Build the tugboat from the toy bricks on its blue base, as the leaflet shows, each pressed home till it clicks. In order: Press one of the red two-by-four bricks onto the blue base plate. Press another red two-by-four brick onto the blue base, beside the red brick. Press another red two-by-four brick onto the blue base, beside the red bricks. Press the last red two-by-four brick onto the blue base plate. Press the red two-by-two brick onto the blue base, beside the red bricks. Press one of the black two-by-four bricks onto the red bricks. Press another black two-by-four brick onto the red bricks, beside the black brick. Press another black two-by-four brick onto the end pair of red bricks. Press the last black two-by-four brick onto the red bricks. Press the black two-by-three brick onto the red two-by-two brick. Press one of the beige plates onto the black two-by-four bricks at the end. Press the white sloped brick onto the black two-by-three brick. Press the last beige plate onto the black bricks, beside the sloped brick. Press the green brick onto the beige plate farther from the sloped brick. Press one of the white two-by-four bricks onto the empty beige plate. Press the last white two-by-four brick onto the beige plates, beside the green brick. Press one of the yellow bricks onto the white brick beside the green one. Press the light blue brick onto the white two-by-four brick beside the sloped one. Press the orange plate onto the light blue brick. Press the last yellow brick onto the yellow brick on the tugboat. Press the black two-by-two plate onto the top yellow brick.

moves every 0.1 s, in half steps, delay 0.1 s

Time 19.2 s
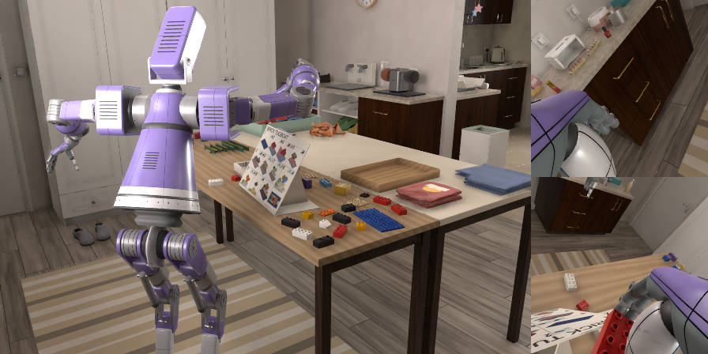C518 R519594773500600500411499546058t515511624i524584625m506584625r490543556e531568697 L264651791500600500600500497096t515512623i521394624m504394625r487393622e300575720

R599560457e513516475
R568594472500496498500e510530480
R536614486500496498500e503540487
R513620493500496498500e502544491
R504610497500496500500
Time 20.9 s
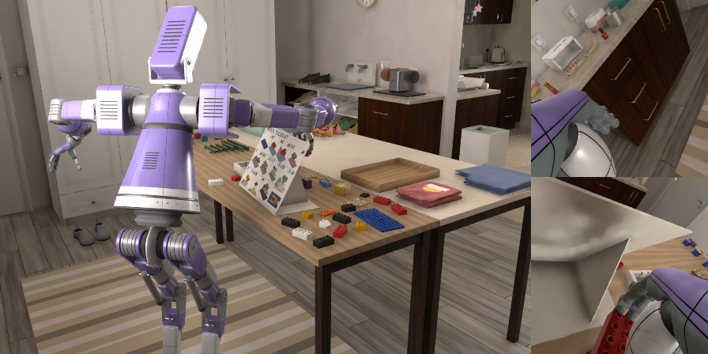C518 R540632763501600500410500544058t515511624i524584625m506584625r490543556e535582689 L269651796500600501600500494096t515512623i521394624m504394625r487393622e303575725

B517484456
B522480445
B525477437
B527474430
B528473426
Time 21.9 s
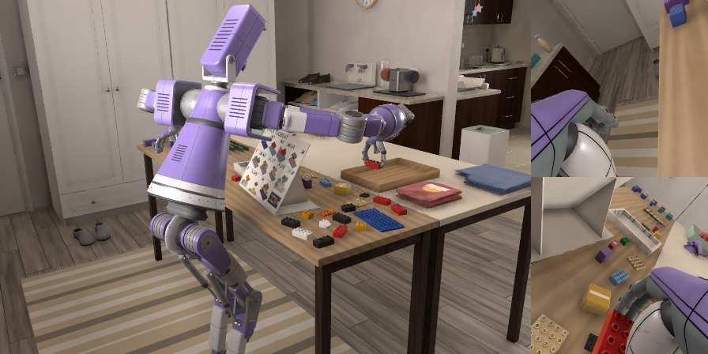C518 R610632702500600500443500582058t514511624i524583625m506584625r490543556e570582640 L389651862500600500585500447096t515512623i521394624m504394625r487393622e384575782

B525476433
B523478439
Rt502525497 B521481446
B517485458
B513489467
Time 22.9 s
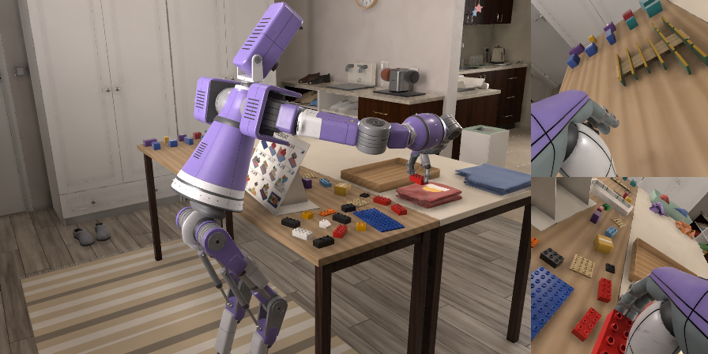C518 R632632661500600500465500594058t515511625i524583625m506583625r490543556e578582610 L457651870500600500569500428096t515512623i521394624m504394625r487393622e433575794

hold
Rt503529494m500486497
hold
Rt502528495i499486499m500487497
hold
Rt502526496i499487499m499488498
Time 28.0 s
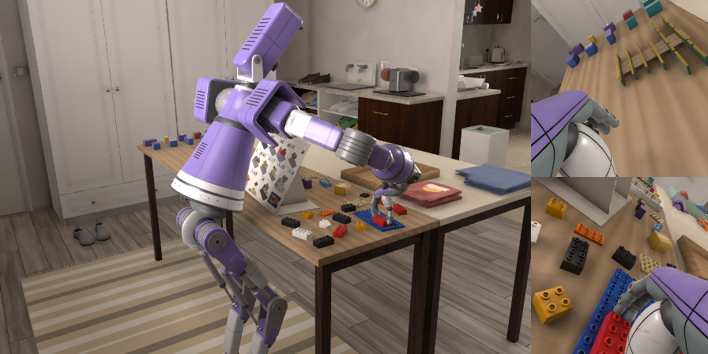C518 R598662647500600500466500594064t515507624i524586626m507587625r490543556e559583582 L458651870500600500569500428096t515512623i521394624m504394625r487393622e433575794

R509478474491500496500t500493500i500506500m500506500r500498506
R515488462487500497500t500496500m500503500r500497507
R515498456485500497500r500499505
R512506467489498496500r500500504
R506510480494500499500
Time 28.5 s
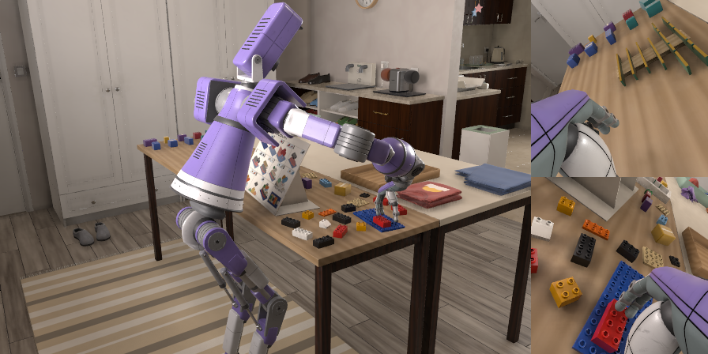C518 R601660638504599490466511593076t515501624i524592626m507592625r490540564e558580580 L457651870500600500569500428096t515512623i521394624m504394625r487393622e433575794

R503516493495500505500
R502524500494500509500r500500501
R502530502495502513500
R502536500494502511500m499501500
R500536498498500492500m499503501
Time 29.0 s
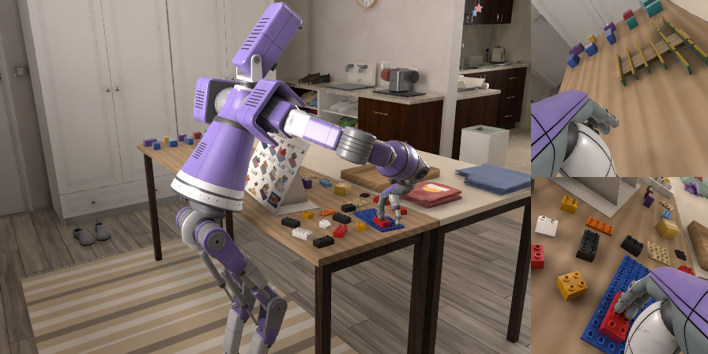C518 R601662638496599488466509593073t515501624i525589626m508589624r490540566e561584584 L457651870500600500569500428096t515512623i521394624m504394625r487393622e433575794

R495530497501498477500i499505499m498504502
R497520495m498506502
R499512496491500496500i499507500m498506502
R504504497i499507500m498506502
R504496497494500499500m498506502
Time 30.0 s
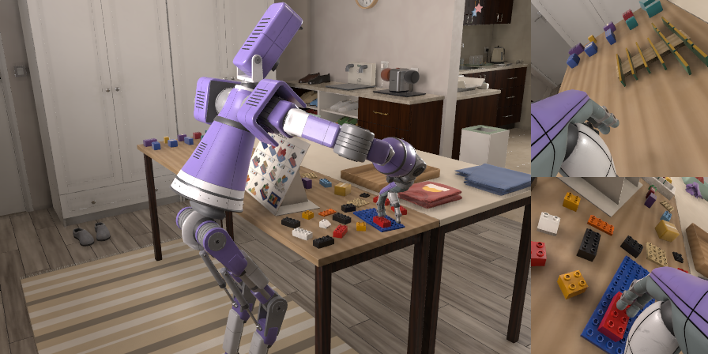C518 R601659637504599489466512593078t515501624i523594625m506594626r490540566e558580580 L457651870500600500569500428096t515512623i521394624m504394625r487393622e432575794

hold
R500498502t500499500i500501500m500501500
R502482508m500501500
R504466520500498502500
R509464551500492502500
R514476587503486504500
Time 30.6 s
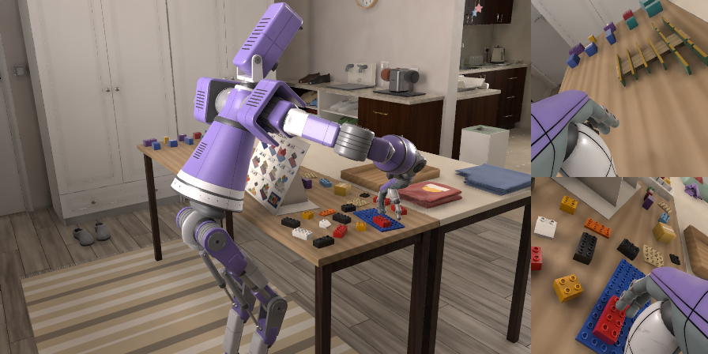C518 R602655640504599489464512593079t515500624i524594625m506594625r490540566e559581582 L457651870500600500569500428096t515512623i521394624m504394625r487393622e433575794

R517490613505484505500e553538571
R520496627505482503500e559538588
R519498633505480503500e558538602
R518500635507480503500e552538612
R520500629507480503500e543528618
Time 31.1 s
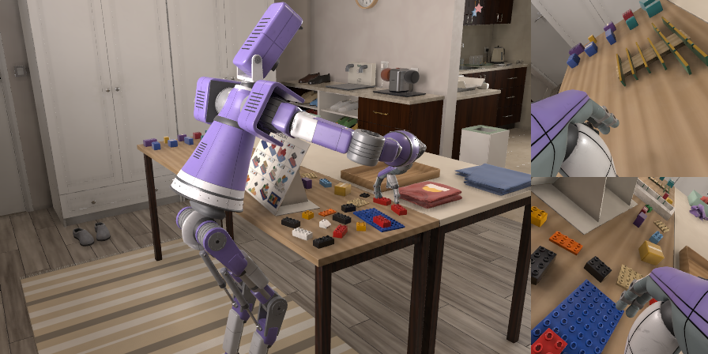C518 R606652672502600494449506586079t515500624i524594625m506594625r490540566e574591606 L457651870500600500569500428096t515512623i521394624m504394625r487393622e433575794

R520504627507480503500e534522626
R517514621506482501500
R515526603506486501500
R510538569504490501500
R504544530
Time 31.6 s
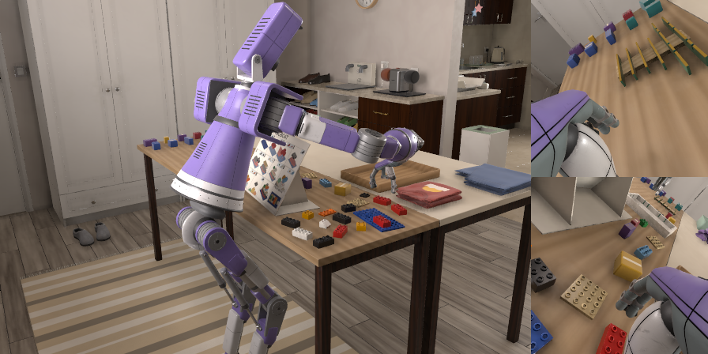C518 R611656702499600499436500577079t515500624i524594625m506594625r490540566e579596638 L457651870500600500569500428096t515512623i521394624m504394625r487393622e433575794

R501532506502498498500
R502512500
hold
hold
R500514500
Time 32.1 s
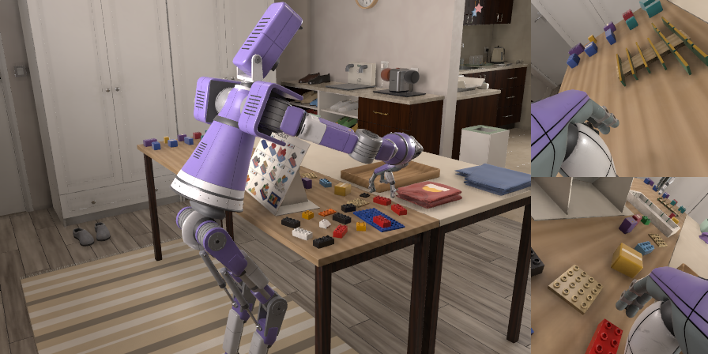C518 R611661705500600500435500576079t515500624i524594625m506594625r490540566e578598640 L457651870500600500569500428096t515512623i521394624m504394625r487393622e433575794

R502526498
R500532500
R500528500
R500518500
hold
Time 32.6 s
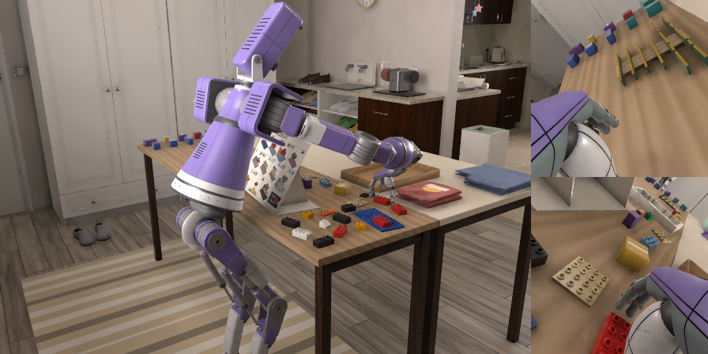C518 R611668704500600500435500576079t515500624i524594625m506594625r490540566e577601643 L457651870500600500569500428096t515512623i521394624m504394625r487393622e433575794

R500500500
hold
Rt500503500i500496500m500497500
Rt500509500i500490500m500492500
Rt500512500i500486500m500488500
Rt500511500i500494500m500489500
Rt500499500m500495500
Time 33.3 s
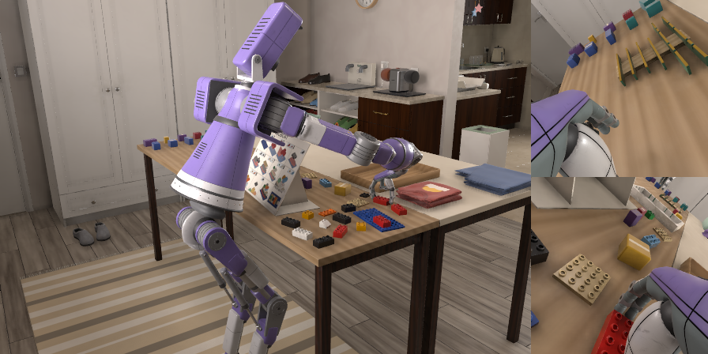C518 R611668704500600500435500576061t515508624i524584625m506584625r490540566e577601643 L457651870500600500569500428096t515512623i521394624m504394625r487393622e433575794

Rt501506500i500496500
Rt501522498i499488500m500491498r500500498
Rt502537493i499482498m500484496r500500497
R500496500t503540491i498480497m500482495r500500497
R500480500t503540490i498479496m500481495r500500497
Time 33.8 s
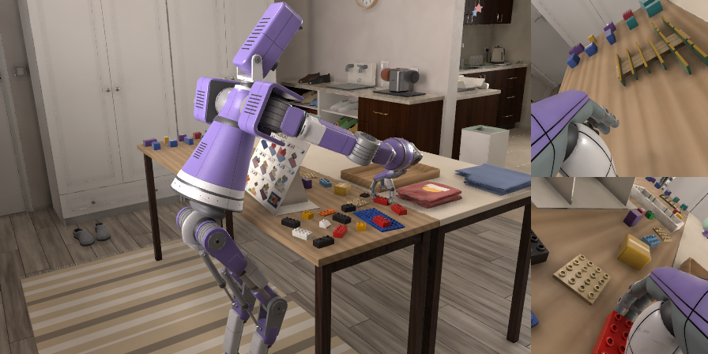C518 R611668704500600500435500576058t515510624i524582625m506583625r490540563e577600643 L457651870500600500569500428096t515512623i521394624m504394625r487393622e433575794

R500460498t503538491r500500497
R499440486500506500500t503535492i499481497m499483496r500500497e513472452
R497430466500510500500t502531494i499483498m499485497r500500497
R491438428500516500500t502527496i499486499m499487498r500501497
R487458397500520502500t502523497i499488499m500489498r500501497
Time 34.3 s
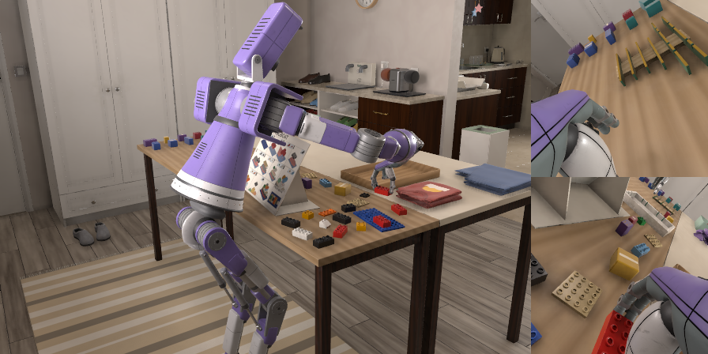C518 R610653697501600500440501580058t515510624i524582625m506583625r490541559e579594626 L457651870500600500569500428096t515512623i521394624m504394625r487393622e433575794

R486482380500522502500t502521498i499488499m500490498
R484494375500522502500t502519498i499489499r500501499
R485502377500522502500t501520498r500501499
R486504380500520502500t502525497i499487499m500488498r500501499e453466401
R487516388500520502500t502529495i499485498m500487497e454464417
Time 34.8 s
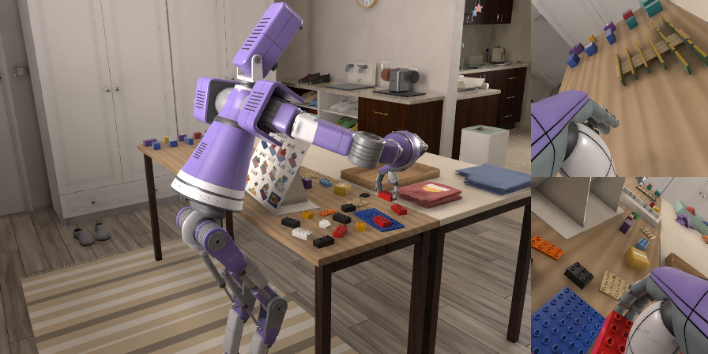C518 R606651664500600500458500591058t515509624i524582625m506583625r490542556e568588594 L457651870500600500569500428096t515512623i521394624m504394625r487393622e433575794

R490526410500516502500t502531495i499484498m500486497r500501500
R494538442500510500500
R497542474t502530495
R499528494t502529495i498485498
R500510500
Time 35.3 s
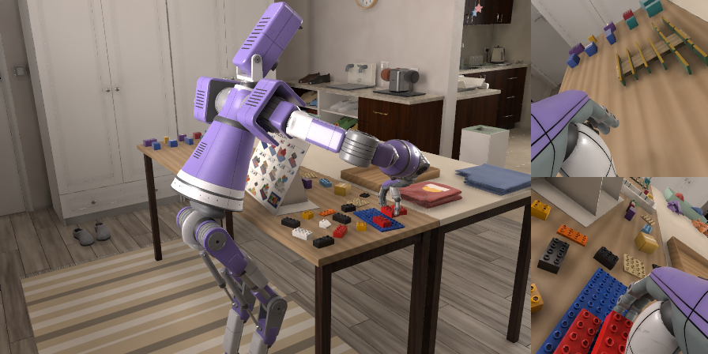C518 R605659651500600501465500594058t515509624i524582625m507582625r490543556e563586587 L457651870500600500569500428096t515512623i521394624m504394625r487393622e433575794

R500502500498500500500
Rt502528496m499487498
hold
hold
Rt502526496i499486498m500488497
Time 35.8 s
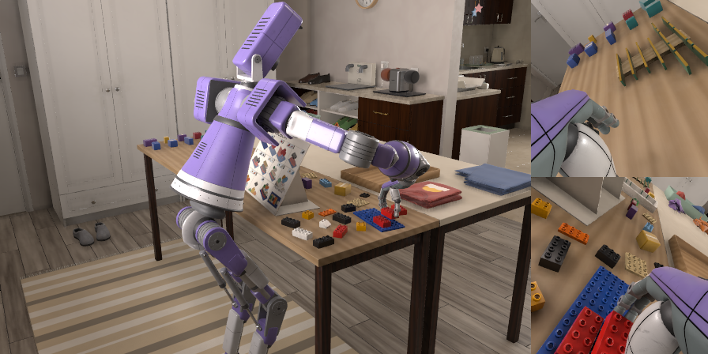C518 R605659651500600500465500594058t515509624i524582625m506582625r490543556e563586587 L457651870500600500569500428096t515512623i521394624m504394625r487393622e433575794

hold
hold
R502502502502502502500i499487499m500489498
R504504501
R502506502
R500508500
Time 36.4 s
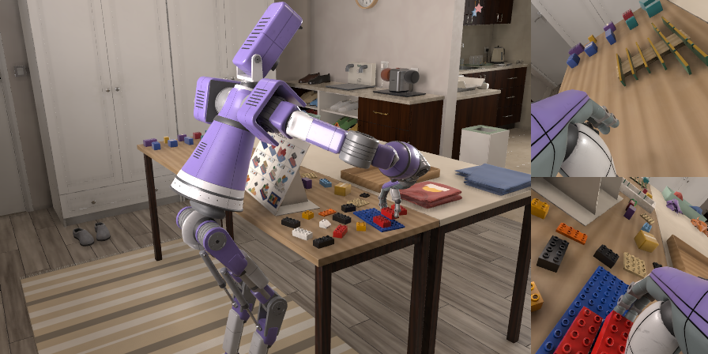C518 R605660651499600501466499594058t515509624i524582625m506582625r490543556e563587588 L457651870500600500569500428096t515512623i521394624m504394625r487393622e433575794

R500512500
R500518500
R500518500
R498514498
R498510498
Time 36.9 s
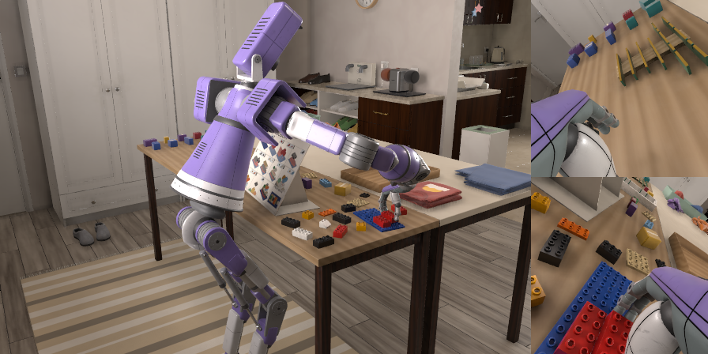C518 R605664651499600501466499594058t515509624i524582625m506582625r490543556e563589588 L457651870500600500569500428096t515512623i521394624m504394625r487393622e433575794

R498508500
R500508500
R500508500498500500500
R500508502491500498500
R498510502485500495500
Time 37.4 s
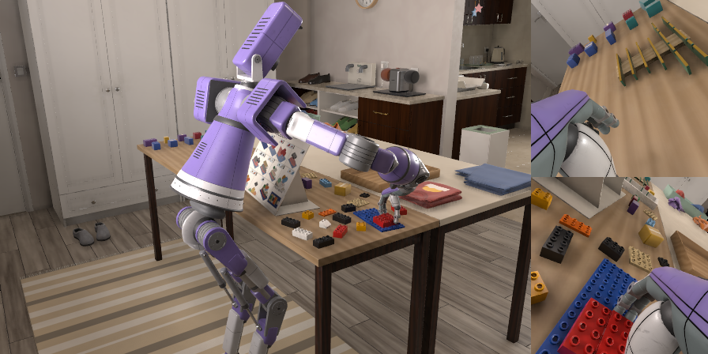C518 R605666651499600500466500594058t515509624i524582625m506582625r490543556e563589589 L457651870500600500569500428096t515512623i521394624m504394625r487393622e433575794

R498514500487500495500
R500516500
R501518496507500503500
R501516494515500505500
R501512496511500504500t502528496i499486498m499488498
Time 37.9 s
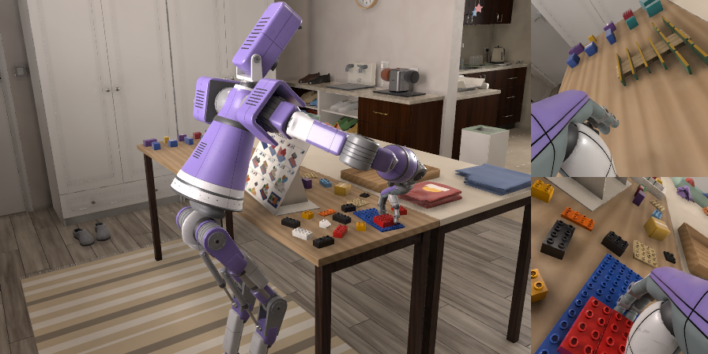C518 R605666651501600497466503594058t515509624i524582625m507582625r490543556e563590589 L457651870500600500569500428096t515512623i521394624m504394625r487393622e433575794

R500506498
R500506498500500502500
R500506498
hold
hold
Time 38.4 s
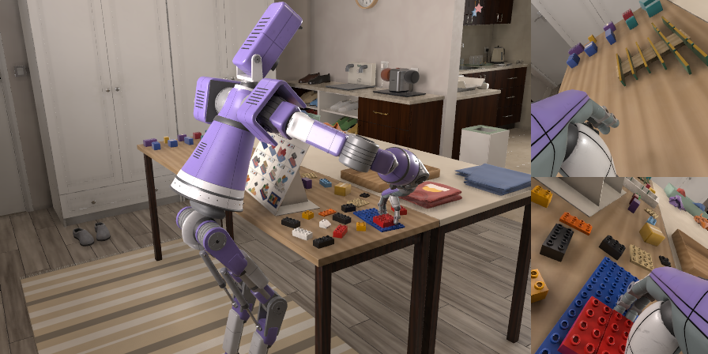C518 R605666651500600500466500594058t515509624i524582625m506583625r490543556e563590589 L457651870500600500569500428096t515512623i521394624m504394625r487393622e433575794

R500504498t501514499i499492499m500493499
R500502498t500499500i500499500m500499500
R500500498i500501500m500501500
R500494498t500499500i500501500m500501500
R500478500t500499500i500502500m500502500
R502466498t500498500i500503500m500503500
R505468487496500499500t500493500i500508500m500508500r500498504
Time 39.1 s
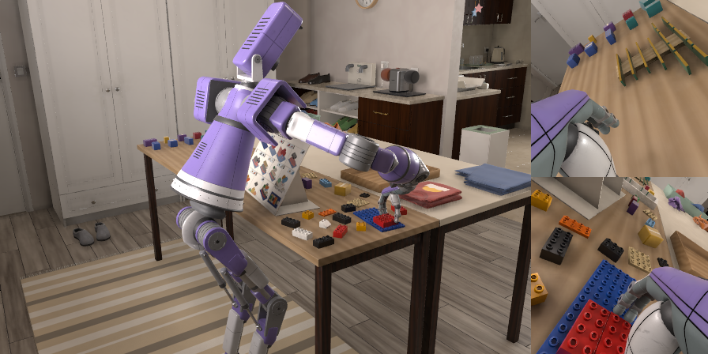C518 R605662651499600500466499594064t515506624i524585625m506586625r490543556e563588588 L458651870500600500569500428096t515512623i521394624m504394625r487393622e433575794

R509478474491500496500t500494500m500507500r500499505
R514488460487500495500t500497500r500499505
R515498456485498495500r500499505
R512504467487498497500r500499504
R507510482491500498500r500499504
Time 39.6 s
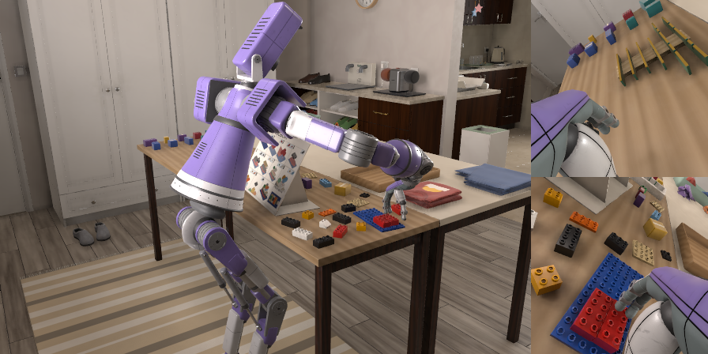C518 R608660642503599490465511593076t515501624i524592625m506592625r490541564e562585586 L457651870500600500569500428096t515512623i521394624m504394625r487393622e433575794

R505516493495500503500
R504524497496500509500
R502532500495502513500
R502540500494502509500e515518523
R498542498496500493500i498500501
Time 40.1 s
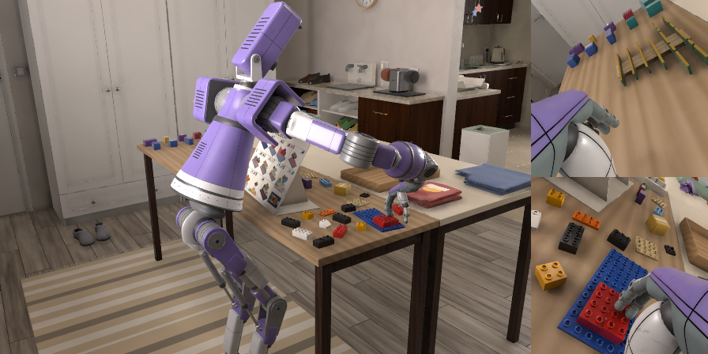C518 R609662641496599489466509594074t515501624i525590625m506590625r490540566e564588590 L457651870500600500569500428096t515512623i521394624m504394625r487393622e433575794

R495536495499498478500
R494526493i496503501
R499518494491500494500m500503500
R501510496487500498500i498503500
R503502495489500498500i498503500
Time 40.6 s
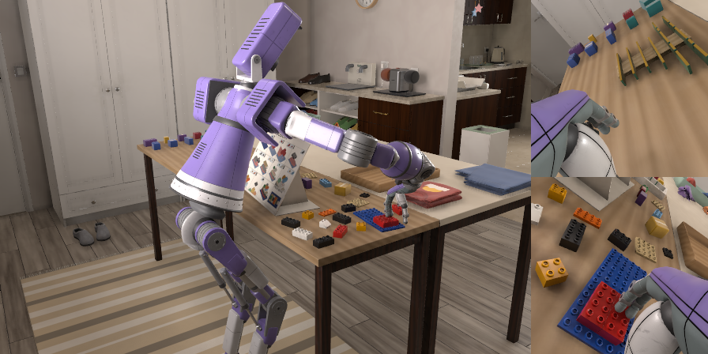C518 R609661641503600492465509593076t515501624i524591625m506593625r490540566e562586586 L457651870500600500569500428096t515512623i521394624m504394625r487393622e433575794

R503494495m500499500
R502488500m500499500
Ri501499500
R500496500
hold
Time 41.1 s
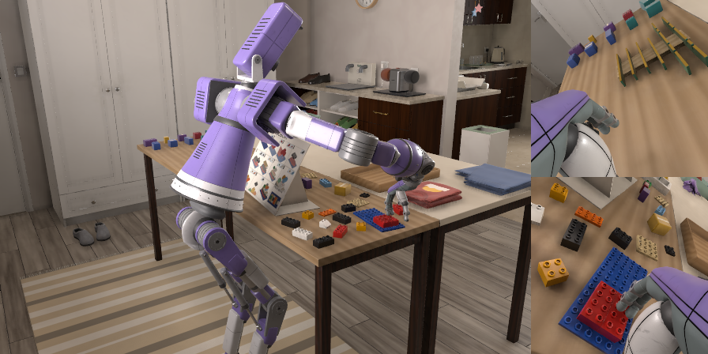C518 R609660640504599488466512593076t515501624i523593625m506592625r490540566e562585585 L457651870500600500569500428096t515512623i521394624m504394625r487393622e433575794

R500500500i501499500
R500496502t500499500i501501500m500501500
R502482508
R506466521502502502500i500501500
R517466552504504501500m500501500
R528476586509508502500
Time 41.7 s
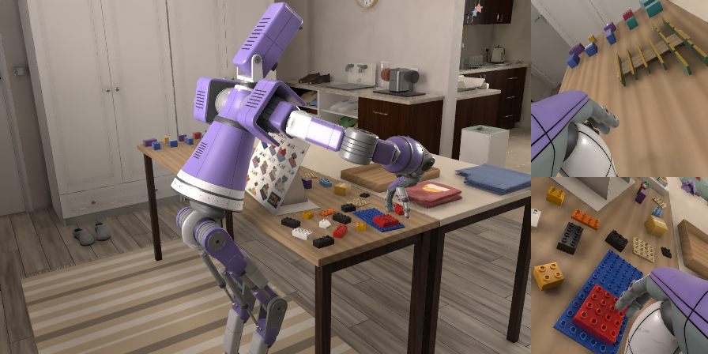C518 R610655643504599489467511594078t515501624i524593625m506593625r490540566e564585587 L457651870500600500569500428096t515512623i521394624m504394625r487393622e433575794

R535490609509510502500
R539498623511510502500e545530581
R536512617511510502500e542528585
R531524602509510502500
R520540567506506501500
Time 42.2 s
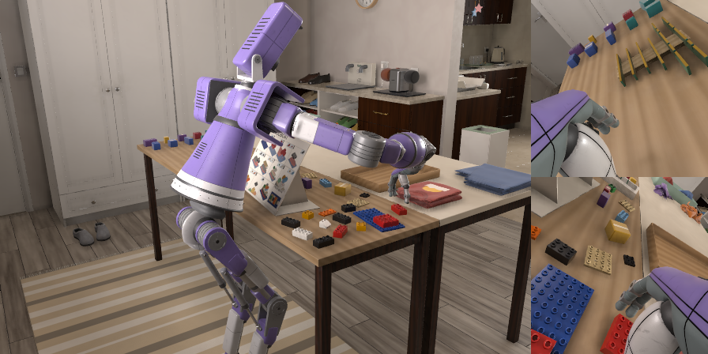C518 R619654673500600498475502597078t515500624i524593625m506594625r490540566e574593608 L457651870500600500569500428096t515512623i521394624m504394625r487393622e433575794

R510546531504504499500
R504534507
hold
hold
hold
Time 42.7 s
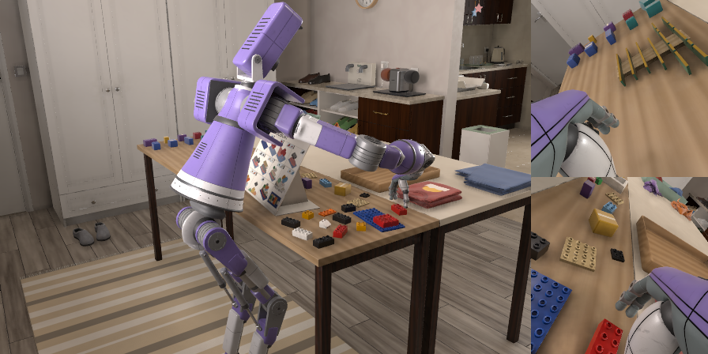C518 R621661679500600500477500597078t515500624i524593625m506594625r490540566e574596612 L458651870500600500569500428096t515512623i521394624m504394625r487393622e433575794

R500514500
R502528500
R500532500
R500528500
R500516500
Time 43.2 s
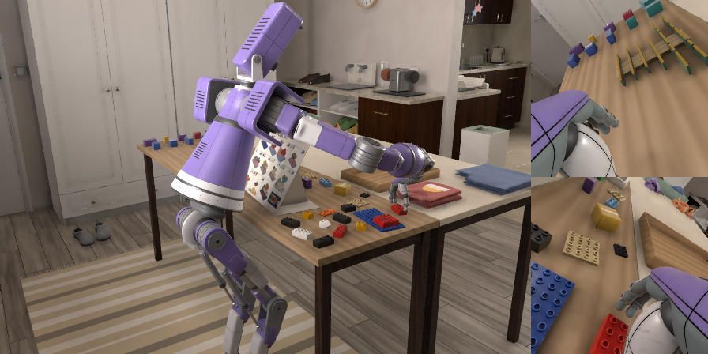C518 R621666679500600500477500597078t515500624i524593625m506594625r490540566e574599614 L457651870500600500569500428096t515512623i521394624m504394625r487393622e433575794

hold
hold
hold
Rt500507500i500495500m500494500
Rt500512500i500489500m500489500
Rt500513500i500488500m500488500
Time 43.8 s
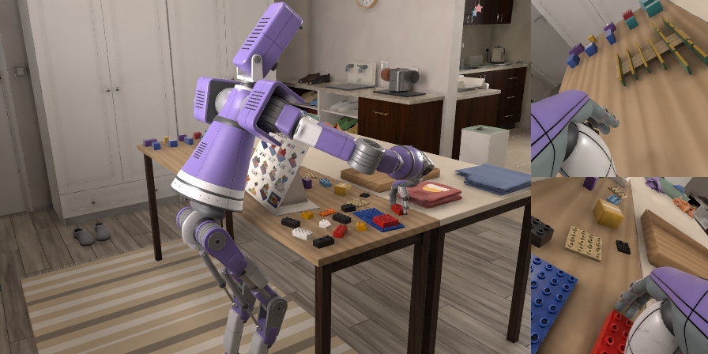C518 R621668679500600500477500597066t515506624i524588625m506588625r490540566e574599614 L457651870500600500569500428096t515512623i521394624m504394625r487393622e433575794

Rt500504500i500499500m500498500
Rt501516499i499495500m500494499r500500498
Rt502531495i499487499m500487497r500500497
Rt503538491i499481498m500481496r500500497
Ri499480498r500500497
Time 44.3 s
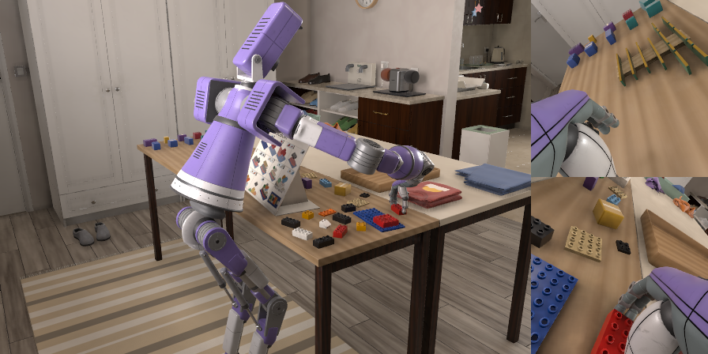C518 R621668679500600500477500597058t515512624i524585625m507585625r490540563e574599614 L457651870500600500569500428096t515512623i521394624m504394625r487393622e433575794

R500490500t503538490i498478497m499478495r500500497
R500472500t502536491i498479497m499479495r500500497
R500454502500510500500t502533493i498481498m499481496r500500497
R500442508500528500500t501529494i499484499m500484497r500501497
R499442516500544500500t501526496i499486499m500487498e497464458
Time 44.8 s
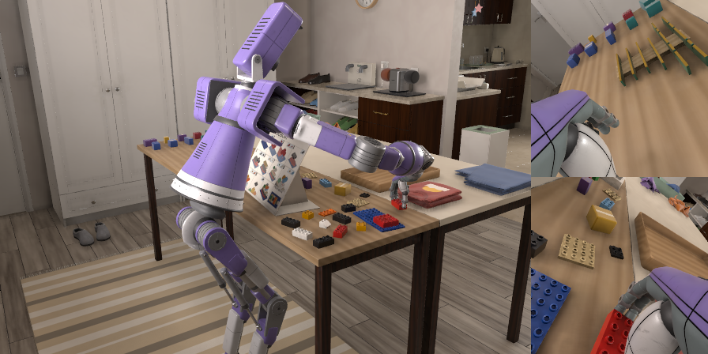C518 R621659680500600500486500599058t515512625i523584625m506584625r490541559e574596610 L458651870500600500569500428096t515512623i521394624m504394625r487393622e433575794

R500450529500552502500t501522496i499488499m500488498r500501498
R501462543500556502500t501520497i499489499m499489498r500501498
R503474553500558500500t501519497
R501484557500554500500t501523497i499488499m500487498r500501499
R501492555502546500500t502527496i499486499m500486498
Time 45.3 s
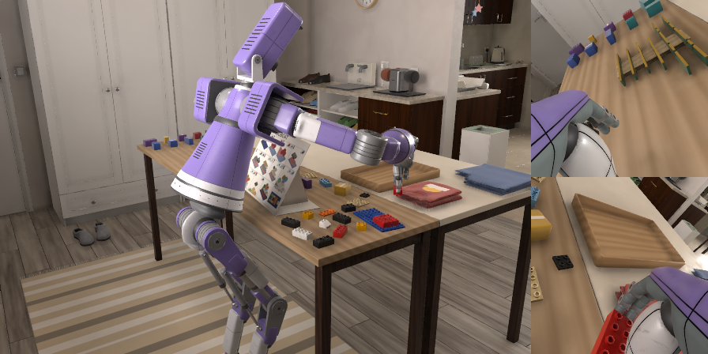C518 R622650691500600499535501594058t515511624i523584625m506584625r490542556e575590607 L457651870500600500569500428096t515512623i521394624m504394625r487393622e433575794

R500496541502532500500t502530495i499485499m500485497
R500498518t502531494
R501500504500504500500
hold
hold
B497502495
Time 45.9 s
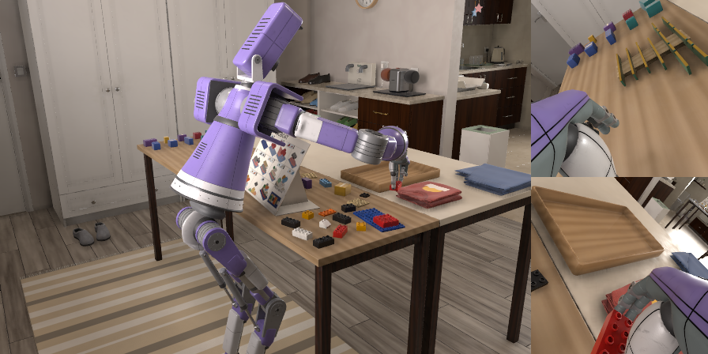C518 R622650696500600500548500588058t515511624i523584626m506584625r490543556e576591610 L457651870500600500569500428096t515512623i521394624m504394625r487393622e433575794

B489506482
Rt502529495 B478512464
B468518448
Rt501528495i499486499m500486497 B462522439
B461523437
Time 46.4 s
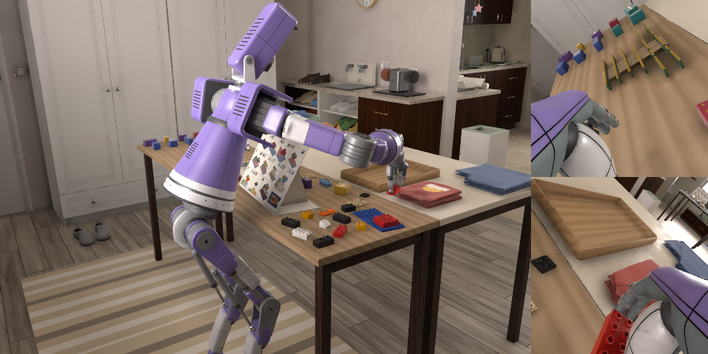C518 R612650678500600500558500581058t515511624i523584626m506584625r490543556e552591595 L469651869500600500560500420096t515512623i521394624m504394625r487393622e436575798

B466520445
R502502502t502527495m499487497 B474515457
B485509475
hold
hold
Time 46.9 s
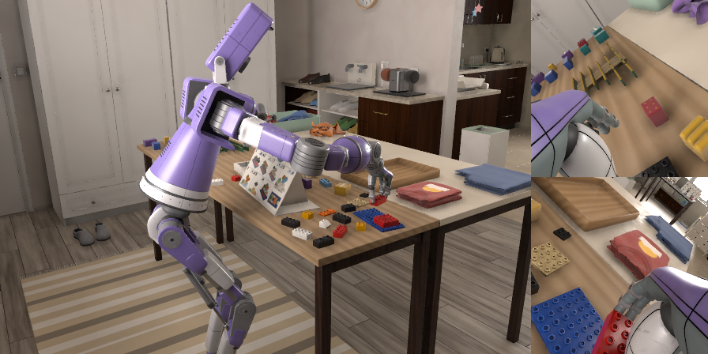C518 R594649655500600500570500571058t515511624i523584626m506584625r490543556e527591585 L483651867500600500547500412096t515512623i521394624m504394625r487393622e440575801

hold
hold
hold
hold
hold
